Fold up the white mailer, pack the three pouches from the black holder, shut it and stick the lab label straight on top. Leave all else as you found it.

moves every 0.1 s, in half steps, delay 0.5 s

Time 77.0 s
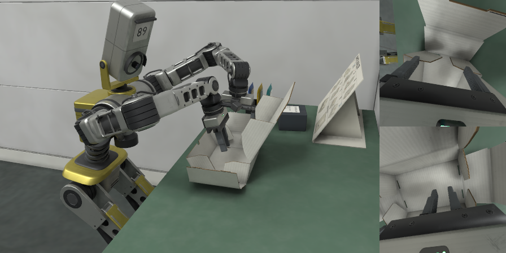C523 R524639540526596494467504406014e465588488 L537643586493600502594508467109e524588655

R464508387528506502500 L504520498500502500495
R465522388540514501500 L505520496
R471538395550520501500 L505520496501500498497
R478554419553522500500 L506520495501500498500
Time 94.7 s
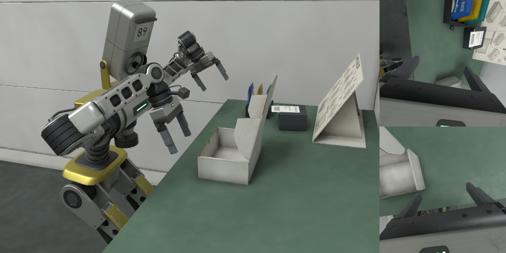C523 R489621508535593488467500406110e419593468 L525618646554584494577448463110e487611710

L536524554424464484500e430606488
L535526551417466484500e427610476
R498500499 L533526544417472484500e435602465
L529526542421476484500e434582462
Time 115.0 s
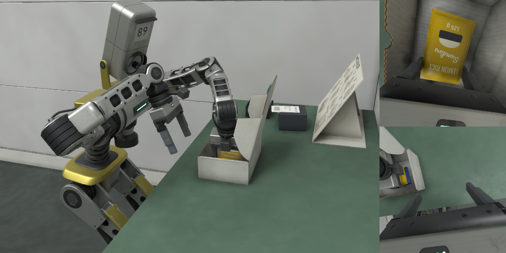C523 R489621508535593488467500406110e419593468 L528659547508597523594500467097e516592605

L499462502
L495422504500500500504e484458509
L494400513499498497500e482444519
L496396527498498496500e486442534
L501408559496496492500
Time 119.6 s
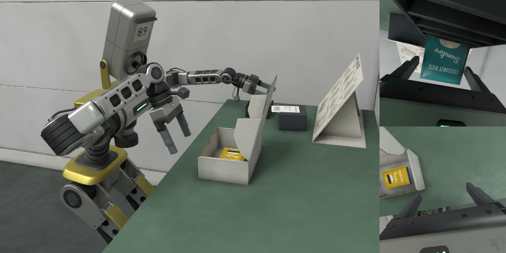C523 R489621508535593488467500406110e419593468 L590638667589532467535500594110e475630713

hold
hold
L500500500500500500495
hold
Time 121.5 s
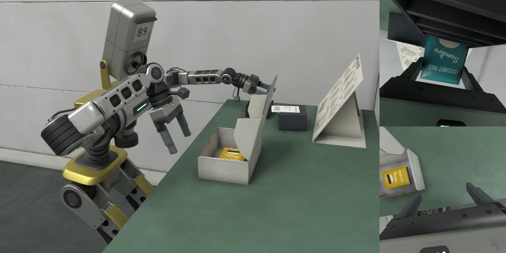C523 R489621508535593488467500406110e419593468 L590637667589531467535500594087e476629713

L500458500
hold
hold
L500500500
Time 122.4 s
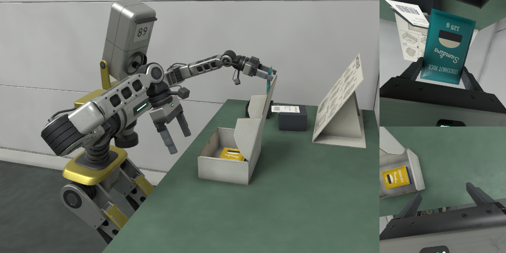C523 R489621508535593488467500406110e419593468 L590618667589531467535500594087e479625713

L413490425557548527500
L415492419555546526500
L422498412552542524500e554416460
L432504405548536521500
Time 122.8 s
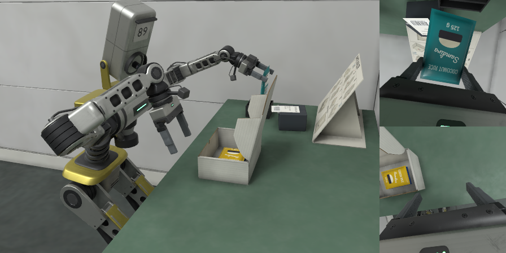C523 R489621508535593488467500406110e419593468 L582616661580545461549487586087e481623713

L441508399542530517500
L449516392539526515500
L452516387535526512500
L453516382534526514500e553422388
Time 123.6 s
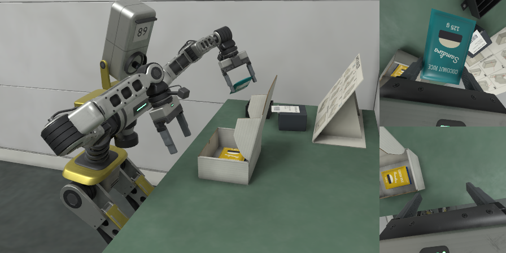C523 R489621508535593488467500406110e419593468 L550616622536591480592469522087e503592694

L457524383531524512500e507492339
L461532383525522513500e498510345
L471544387517518514500e493528362
L480556391507512515500
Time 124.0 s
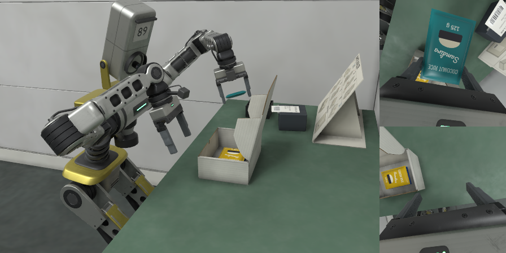C523 R489621508535593488467500406110e419593468 L538621593523597503597477493087e515574657

L492568407502508511500
L500574427502506508500
L507574459499504504500
L510572485
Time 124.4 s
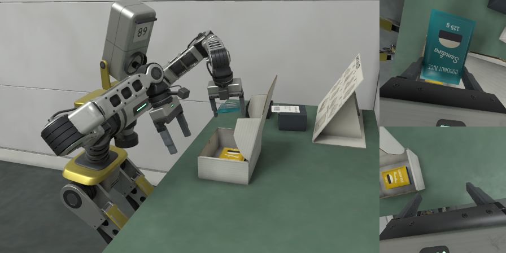C523 R489621507535593488467500406110e419593468 L530626570516597520596489475087e515574631

L507564500
L503552502
L501530498
L501510498500500500500
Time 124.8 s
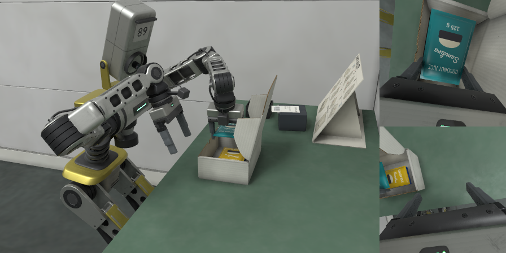C523 R489621507535593488467500406110e419593468 L527642548508597524595501467087e514588606

hold
L501498503
hold
L500498500500500500510
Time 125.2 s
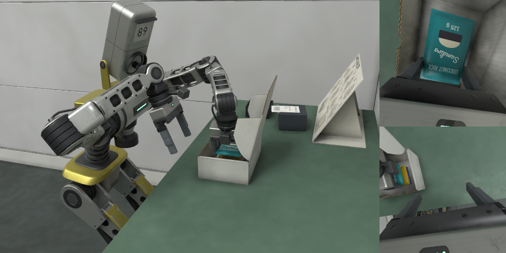C523 R489621508535593488467500406110e419593468 L528654547508597523594500467087e516592606

hold
L500500500500500500506
hold
hold
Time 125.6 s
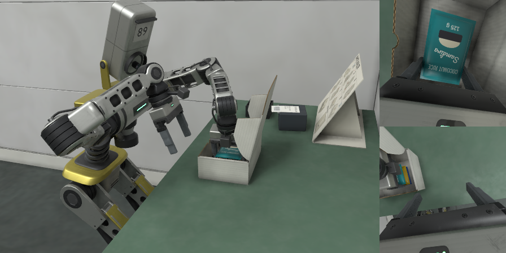C523 R489621508535593488467500406110e419593468 L528656547508597523594500467087e517593606

hold
R512486508503508495500 L495458504
R527470517510518490500 L490418508499500502494
R545456523517530485500 L487410525489500505500
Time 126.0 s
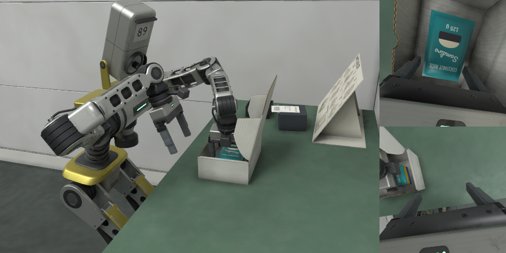C523 R489621508535593488467500406110e419593468 L528656547508597523594500467103e517593606

R561448528524540480496e534458521 L490428549478500507479e517448592
R573442531527548475500 L498452577465500512500e529458644
R579442530531554473500 L501472593454500517490e534490679
R585446535534556472500 L506488597450500519500e526526688
R588450541533558469497 L511496590453500519500
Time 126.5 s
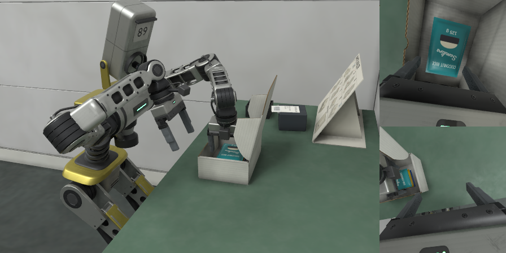C523 R492618509538592489461505408110e421591469 L527647548508597522594500467101e516589607

R590458553532558471500 L518506573459500518500
R591468565531554473500 L524518553464500514500
R592476571531552473500 L528524544469500513500
R593478574529552472500e570460582 L529524542470500511503
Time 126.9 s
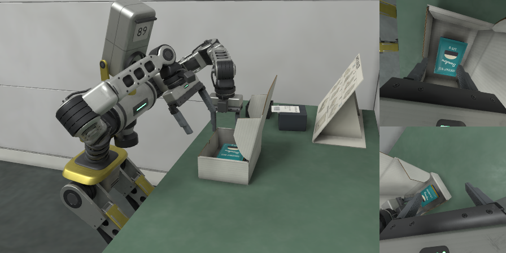C523 R507605516550586491435531431106e429582474 L526635563500600497594500467070e521581637

R587482565526546477500e563468585 L529526535474500509500
R580484550521538480497 L526530525480500508504
R569492526516528484500 L523532509489500505500
R559500507510518490500 L521534498496500502500
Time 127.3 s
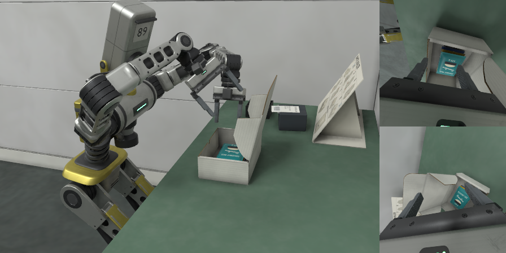C523 R530596529564576486423561480103e447570489 L531637581487592462594500467070e521597673

R538504497505508493500 L513526495
R516502501
R504502501500500500500
R502502497
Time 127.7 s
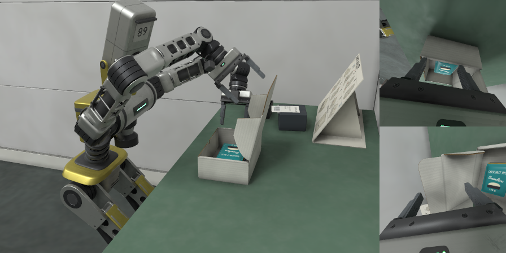C523 R546592541569569478432572513100e458566503 L536642587481583448594500467076e518604682

hold
R501500498
hold
hold
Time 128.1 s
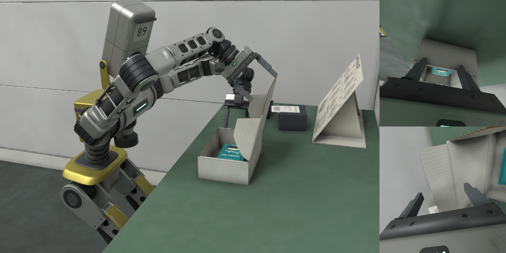C523 R554592543571566475438575522100e463567508 L539645587480581445594500466076e519607682

hold
R506500499
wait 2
R502502501
hold
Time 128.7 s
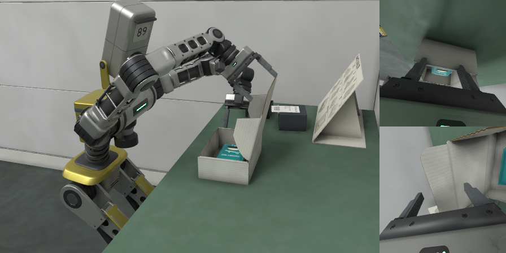C523 R554592542570567475437575522100e463567508 L539645587480581445594500466076e519607682

R504506501502500501495
R509518497502500504500
R516528494503500509471
R524534490504500515500
R523530492501500506471
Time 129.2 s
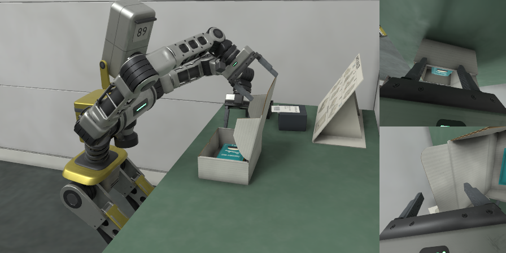C523 R555592542570567475437575522100e463567508 L539645587480581445594500466076e519607682

R500510500492500477500
R471516507482502456491
R460530512478502444500
R459550513478500441507
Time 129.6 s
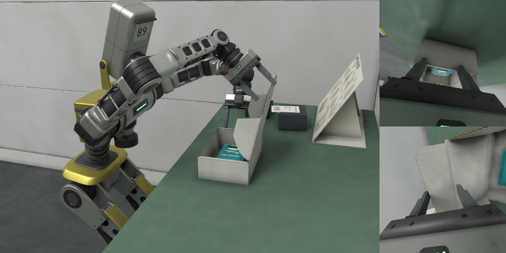C523 R557596542567570476434571524066e465569509 L539645587480581445594500466076e519607682

R466568511480500445500
R474562506484500450516
R482562505488498468500
R491560503494498484509
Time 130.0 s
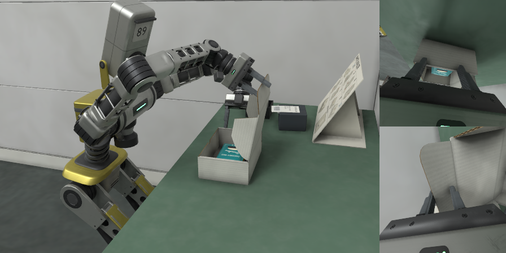C523 R555594542582549470454587517035e462567506 L539645587480581445594500466076e519607682

R496556502498500492500
R499552502499500494500e529520518
R501534503e518512513
R502518501
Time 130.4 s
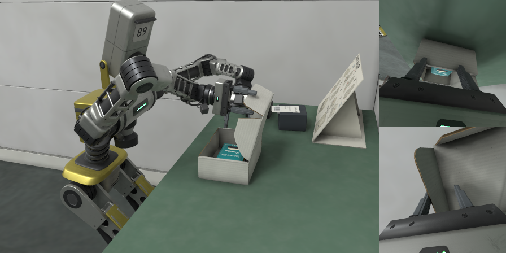C523 R548606545594508466493600503055e463568507 L539645587480581445594500466076e519607682

R501508498
hold
R501504498502500504521
R499494497508500527500
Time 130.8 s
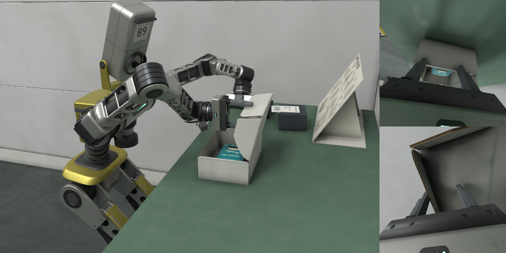C523 R547616545594500466500600500065e470573511 L539645587480581445594500466076e519607682

R496480499519500554529
R493474500528502573500e458496442 L501512498
R495474504531500582507e495538443
R503482499529498581500e518540474
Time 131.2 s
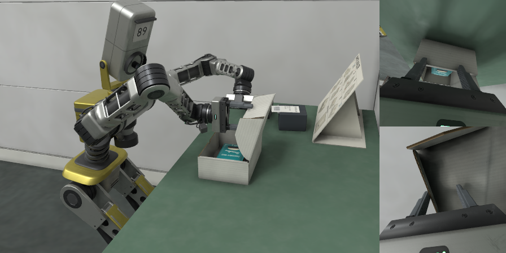C523 R547617545594500466500600500065e471574511 L539645587480581445594500466076e519607682

R509488494527498574504
R516494494523498565500
R521496495520498555500
R522500493518500551500
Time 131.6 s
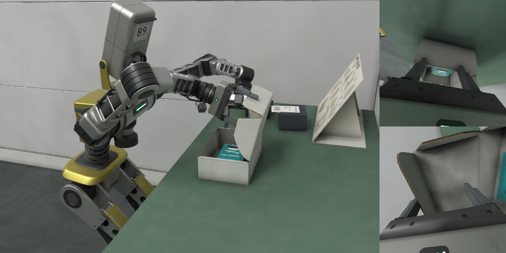C523 R546612545584544468459590515106e464571503 L539645587480581445594500466076e519607682

R515510493518500551500
R507518497517500546500
R501514498511500527500
hold
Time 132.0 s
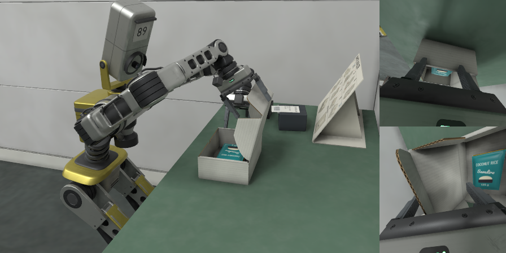C523 R548609545549586483419552529110e470577503 L539645587480581445594500466076e519607682

hold
R504500501 L502512501
hold
R503502499
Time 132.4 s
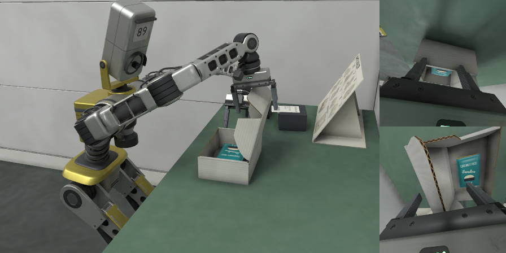C523 R550612544515599495407516533110e479582517 L539645587480581445594500466076e519607682

R494502501499500502500 L501512498
R466498511501500506500
R435492523505500511500
R415494531508500520500e477482467
